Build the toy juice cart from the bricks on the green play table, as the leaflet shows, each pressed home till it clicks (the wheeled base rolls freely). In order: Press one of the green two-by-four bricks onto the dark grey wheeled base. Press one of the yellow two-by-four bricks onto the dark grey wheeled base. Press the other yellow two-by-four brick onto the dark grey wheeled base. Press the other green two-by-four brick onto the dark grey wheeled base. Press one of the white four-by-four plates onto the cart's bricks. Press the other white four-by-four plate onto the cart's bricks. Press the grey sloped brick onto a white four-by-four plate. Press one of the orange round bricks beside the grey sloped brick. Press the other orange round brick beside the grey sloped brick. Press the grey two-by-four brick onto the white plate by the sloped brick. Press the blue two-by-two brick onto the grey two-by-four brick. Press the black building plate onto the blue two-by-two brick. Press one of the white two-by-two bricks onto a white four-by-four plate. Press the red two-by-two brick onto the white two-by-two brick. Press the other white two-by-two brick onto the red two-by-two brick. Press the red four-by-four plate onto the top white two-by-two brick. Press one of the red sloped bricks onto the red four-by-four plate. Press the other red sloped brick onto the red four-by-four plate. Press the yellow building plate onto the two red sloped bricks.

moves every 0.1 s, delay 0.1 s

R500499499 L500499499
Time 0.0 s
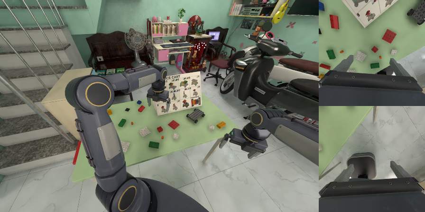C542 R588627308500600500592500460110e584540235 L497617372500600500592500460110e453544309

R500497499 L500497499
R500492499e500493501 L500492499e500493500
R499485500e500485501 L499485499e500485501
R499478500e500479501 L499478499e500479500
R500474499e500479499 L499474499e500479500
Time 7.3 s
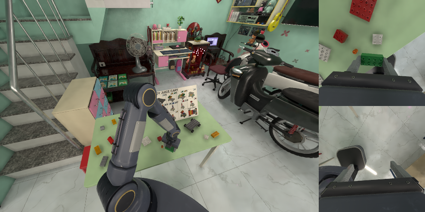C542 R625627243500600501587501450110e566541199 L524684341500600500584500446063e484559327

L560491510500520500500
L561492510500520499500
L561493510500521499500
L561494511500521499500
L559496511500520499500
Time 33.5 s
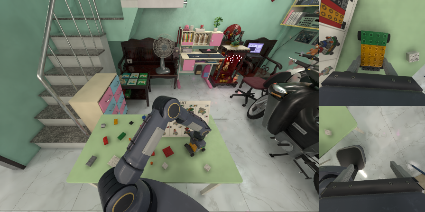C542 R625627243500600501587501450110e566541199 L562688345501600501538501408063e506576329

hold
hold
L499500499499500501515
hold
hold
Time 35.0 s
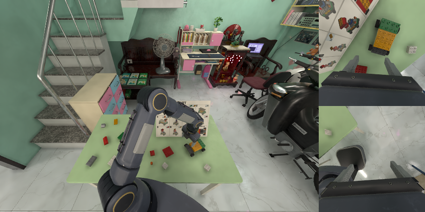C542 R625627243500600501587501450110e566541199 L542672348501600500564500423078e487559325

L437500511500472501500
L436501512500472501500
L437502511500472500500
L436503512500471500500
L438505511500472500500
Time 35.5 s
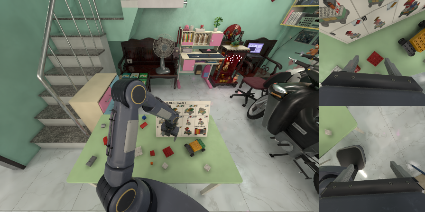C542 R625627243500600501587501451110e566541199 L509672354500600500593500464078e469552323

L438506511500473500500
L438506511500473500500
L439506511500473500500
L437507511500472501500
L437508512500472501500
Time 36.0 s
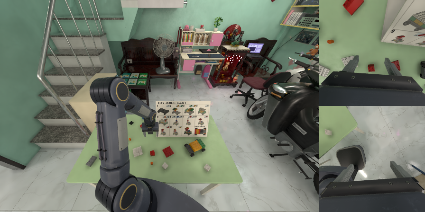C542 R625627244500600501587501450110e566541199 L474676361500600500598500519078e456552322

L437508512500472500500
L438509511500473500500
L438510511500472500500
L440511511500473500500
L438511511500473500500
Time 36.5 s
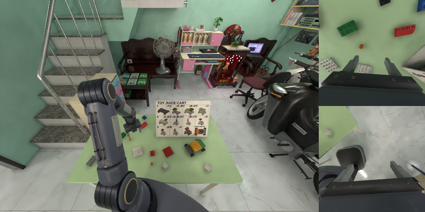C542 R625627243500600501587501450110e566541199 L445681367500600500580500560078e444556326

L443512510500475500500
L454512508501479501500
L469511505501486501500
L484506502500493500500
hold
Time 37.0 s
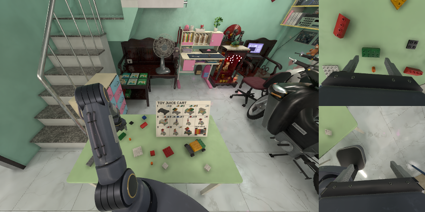C542 R625627243500600501587501450110e567541199 L422687371500600500553500585078e437563330

L500499500
hold
L500502500
L500512499
L501521498
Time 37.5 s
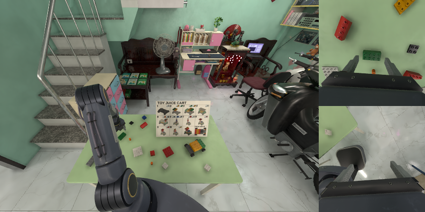C542 R625627243500600501587500450110e566541199 L422688371500600500553500585078e437565331

L501521498
L501516499
L500507500
L500502499
hold
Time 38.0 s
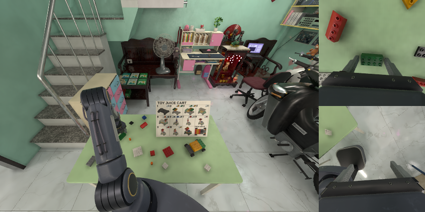C542 R625627243500600500587500450110e566541199 L422696371500600500553500585078e436569335

hold
hold
hold
L501499499
hold
hold
L500499499500500500474
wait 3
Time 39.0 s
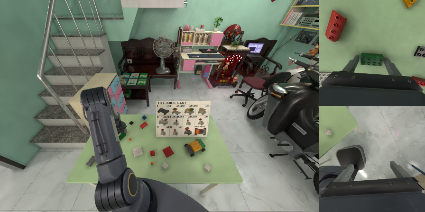C542 R625627243500600500587500450110e566541199 L422696371500600500553500585072e436569335

hold
hold
hold
L500493499
L500482499
L514475496501507500500
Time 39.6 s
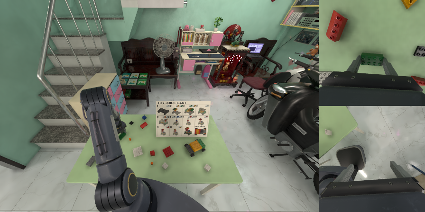C542 R625627243500600500587500450110e567541199 L422693371500600500553500585063e437567333

L536474491500517500500
L554478487500525501500e520477484
L561484486500529501500e522481487
L564489485500530500500
L565491484500531499500
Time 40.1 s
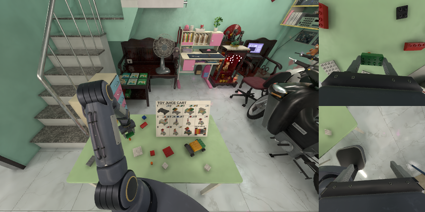C542 R625627243500600500587500450110e566541199 L451682364500600500586500551063e447556326

L564492484500531499500
L565493484500531500500
L565494484499531500500
L565494484499531500500
L563495485500530500500
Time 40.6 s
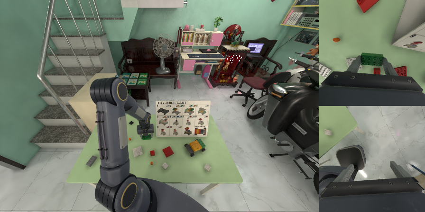C542 R625627243500600500587500450110e566541199 L485679356500600500600500496063e461553324

L563496485500531500500
L563496485500531499500
L565496484500531499500
L564497485500530500500
L564498485500531500500
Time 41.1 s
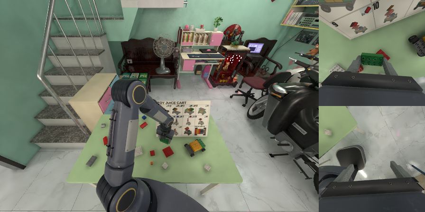C542 R625627243500600500587500450110e566541199 L519678349499600500583501444063e478555325

L563498485500531499500
L563499484500531499500
L558500486500528499500
L554502487500525500500
L540504490500519500500
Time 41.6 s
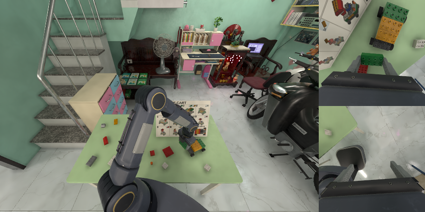C542 R625627243500600501587501450110e566541199 L549678342499600500545500411063e494564326

L523507494500512499500
L510506497
hold
L499500500500500500500
hold
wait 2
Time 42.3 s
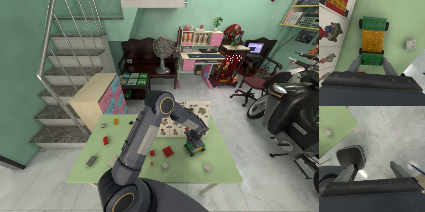C542 R625627243500600501587501450110e566541199 L554680341500600500538500408063e499567327

L498500500
L498505500
L499514501
L500516501
L501510500
L501505500
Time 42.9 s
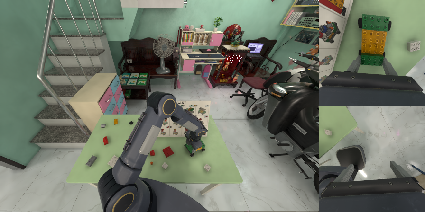C542 R625627243500600501587501450110e566541199 L554686341500600500538500408063e501570328

L500503500
L499503500
L498503499
L499507499
L499513499
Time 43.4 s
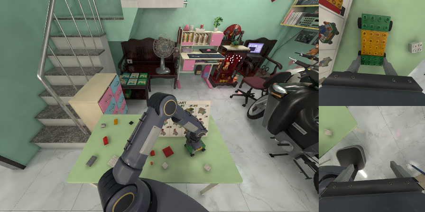C542 R625627244500600501587501450110e566541199 L554687342500600500538500408063e502571329

L498515499
hold
L496508498e500505504
L495503498e498502503
L496500498e498500501
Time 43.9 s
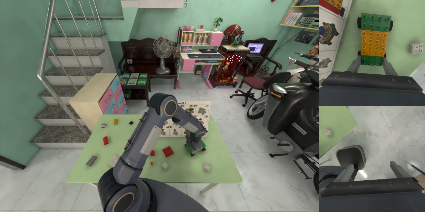C542 R625627244500600501587501450110e566541199 L554688342500600500538500408063e502572329

L498500499500500500500e499500500
L499500499
hold
hold
hold
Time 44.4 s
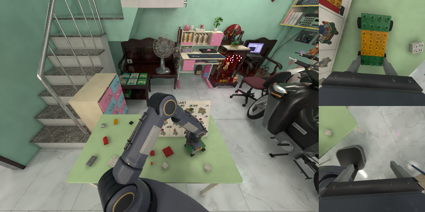C542 R625627243500600501587501450110e566541199 L554688341500600500538500408063e502572329

hold
hold
L499500499500500500515
hold
hold
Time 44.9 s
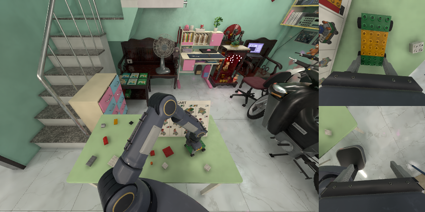C542 R625627243500600501587501450110e566541199 L554688341500600500538500408074e502572329

hold
L499499500
L499491500
L498481500
L487471500
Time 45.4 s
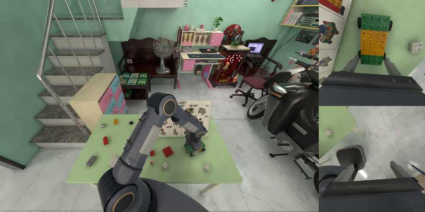C542 R625627243500600501587501450110e566541199 L554684341500600500538500408078e500570328

L470467499
L452472499
L440483499500501500500
L436495498
L435500498
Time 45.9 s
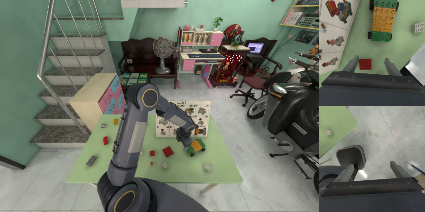C542 R625627243500600501587501450110e566541199 L530673341500600501537500407078e480556325

L433503499
L433505498500501500500
L433507498
L436508498
L436510498
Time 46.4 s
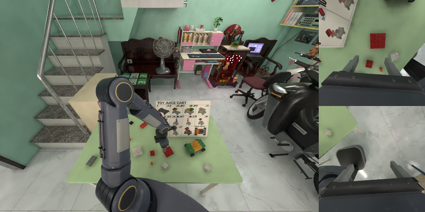C542 R625627244500600501587501450110e566541199 L496676340500600501536500407078e460551321

L436511498500501500500
L436513499
L438515499
L447515499500500501500
L461514498
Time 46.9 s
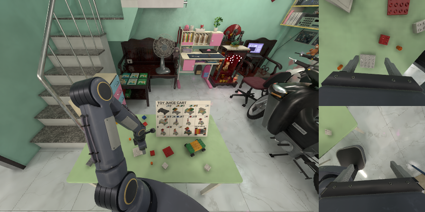C542 R625627244500600501587501450110e566541199 L463684340500600500536500407078e445552320

L477510499
hold
hold
hold
L499514500
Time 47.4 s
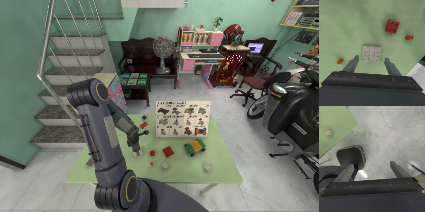C542 R625627244500600501587501450110e566541199 L459686339500600500535500407078e443553321

L498527500
L499527500
L499517500500501500500
L500508499
hold
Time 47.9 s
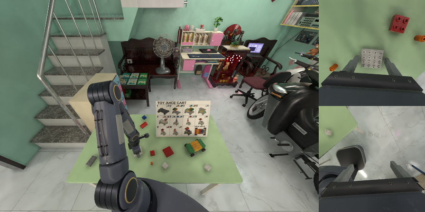C542 R625627243500600501587500450110e566541199 L459697339500600500535500406078e450561332

hold
hold
L500499500500500500474
hold
hold
L499500499
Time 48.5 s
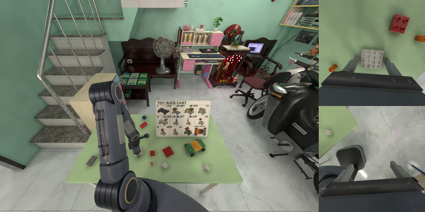C542 R625627243500600501587501450110e566541199 L459697340500600500535500406072e450561332

hold
hold
L500498500
L502491500
L507482500
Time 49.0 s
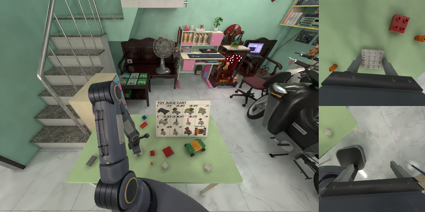C542 R625627243500600500587500450110e566541199 L459695340500600500535500406063e449560330

L524477500500499500500
L542476500
L555479501
L560482501
L561486501500499499500e526498501
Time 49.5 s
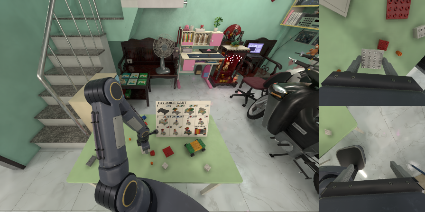C542 R625627244500600500587500450110e566541199 L484684340499600500536500407063e457553324

L560488501
L561489502
L562489502
L563490501500500500500
L561492501500499500500
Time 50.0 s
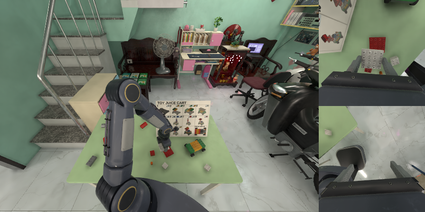C542 R625627244500600500587500450110e566541199 L516678341499600500537500407063e472555326

L563494501
L561495502
L562497502
L561499502
L554504501501499499500
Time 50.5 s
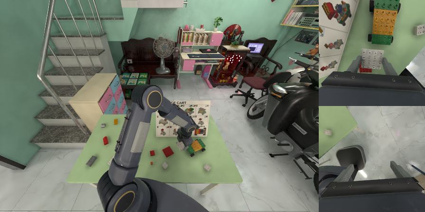C542 R625627243500600501587500450110e566541199 L545677342499600500537500407063e492563327

L543507500
L527511500
L512511501
L502508501
hold
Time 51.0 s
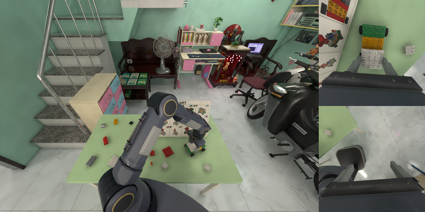C542 R625627243500600501587501450110e566541199 L558682343500600500538500408063e502570327

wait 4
L498499500
hold
hold
L499499500
hold
hold
L499500500
L499501500
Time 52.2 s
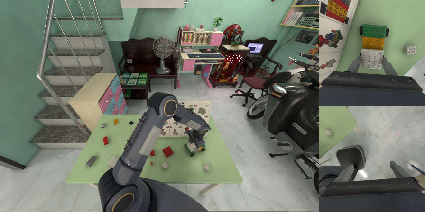C542 R625627243500600501587501450110e566541199 L558682343500600501538500408063e502570327

L499502500
L499503500
L499505500
L499506500
hold
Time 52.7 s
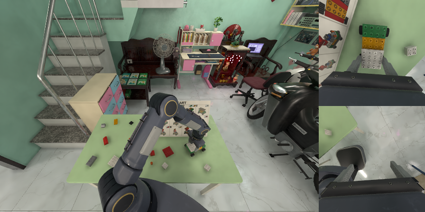C542 R625627244500600501587501450110e566541199 L558683343500600501538500408063e503571328

L497505499
hold
hold
hold
L497505499500500501514
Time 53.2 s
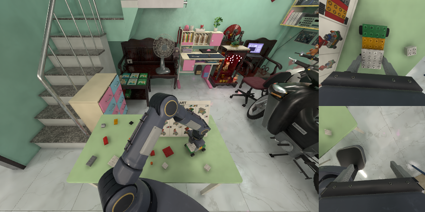C542 R625627244500600501587501450110e566541199 L558683343500600501538500408063e503571328

L497505499500500501509
hold
hold
L499499499
L499490499
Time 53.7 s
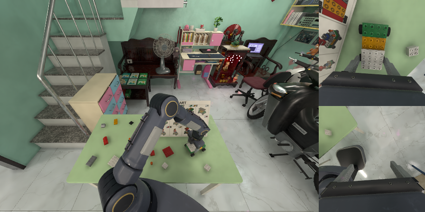C542 R625627243500600501587501450110e566541199 L558684343499600500538501408072e503572328

L499484499
L499487500
hold
hold
hold
L499500499500500499466
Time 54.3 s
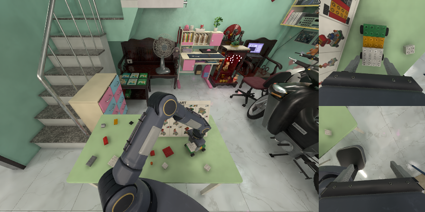C542 R625627243500600501587501450110e566541199 L558680343500600501538501408072e502569327

hold
hold
hold
hold
hold
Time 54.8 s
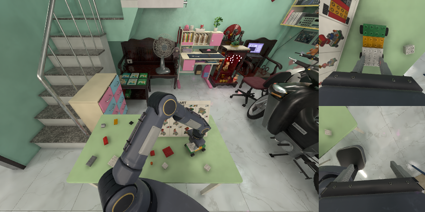C542 R625627243500600501587501450110e566541199 L558680343500600500538500408038e501569327

hold
L500500500
L500501500
L500504500
L499509500
L499516500
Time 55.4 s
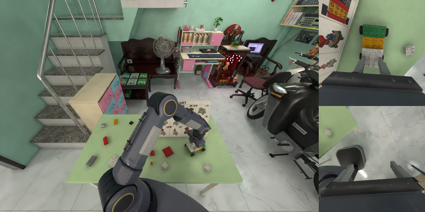C542 R625627243500600501587501450110e566541199 L559681343501600501538500408038e502570328

L497524499
L495525499
L494520498
L494508498499500502500
L495497498
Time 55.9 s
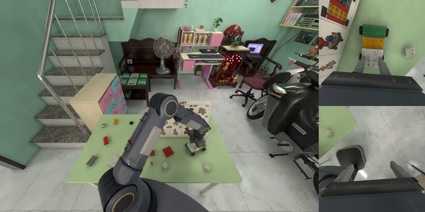C542 R625627244500600501587501450110e566541200 L559682343500600500538500408038e503571328

L497495499
hold
L498497499
hold
L498497500500500500540
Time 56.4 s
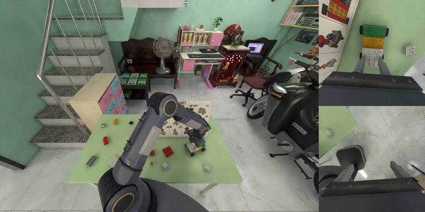C542 R625627243500600501587501451110e566541199 L558681343500600500538500408038e502570327

L493491499500499500500
L485483497500498500500
L467480494500495500500
L450483492500493500500e463473495
L440489491500492500500
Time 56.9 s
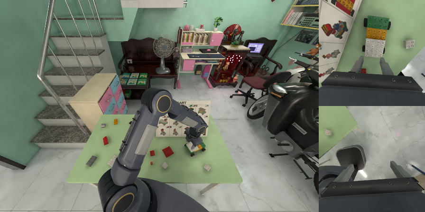C542 R625627243500600501587501450110e566541199 L543673341500600500545500411071e492561325

L437494490500491500500
L436497490500491500500
L436499490500491500500
L436501490500491500500
L438503490500491500500
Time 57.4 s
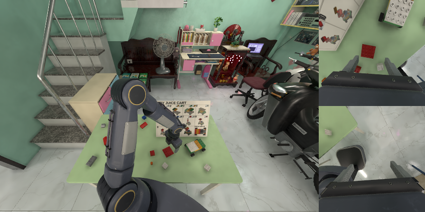C542 R625627244500600501587501450110e566541199 L513673336501600501558500418078e471550319

L438504490499491501500
L436504489499491501500
L437505490500491500500
L437506490500491500500
L438507490500491501500
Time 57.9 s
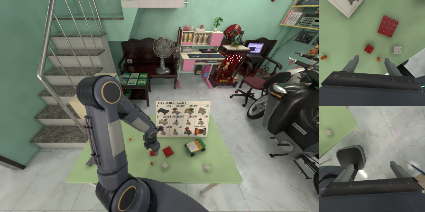C542 R625627244500600501587501450110e566541199 L481675331501600500570500429078e454545313

L438507490500491501500
L438508490500491500500
L437509490500491500500
L438509490500491501500
L439510491500491501500
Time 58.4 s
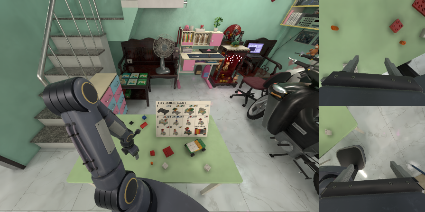C542 R625627244500600501587501450110e566541199 L446680326500600500582500443078e439546308

L438511491500491501500
L441512491500492500500
L452512493500493500500
L467511495500495501500
L483506497
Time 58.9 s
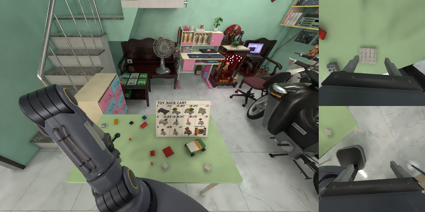C542 R625627244500600501587501450110e567541199 L422687322500600500588500453078e425551306

L494502498
hold
hold
hold
hold
hold
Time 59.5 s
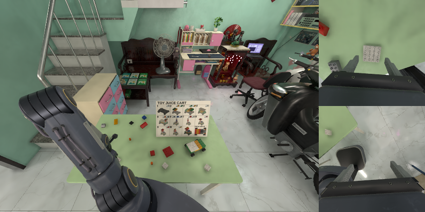C542 R625627244500600501587500450110e566541199 L422687322500600500588500453078e425552306

L501500500
hold
hold
L500502499
L499514499
L499526500
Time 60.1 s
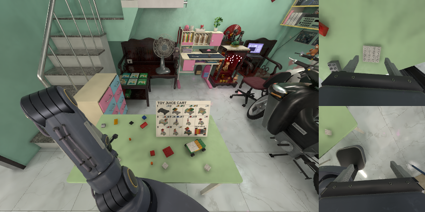C542 R625627244500600501587501450110e566541199 L422689322500600500588500453078e424553309

L499526500
L499517500
L500508499
hold
hold
